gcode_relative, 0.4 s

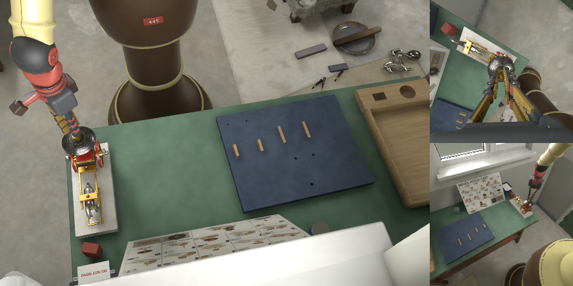R 556 -268 223, 0 0 -100, -87 -49 0, 12. Camera 1151 -96 1126, -46 16 -88, 26 97 4

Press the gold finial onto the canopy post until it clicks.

G91 G1 X0.7 Y-0.2 Z-6.5 A0.0 B0.0 C0.0 S0.1
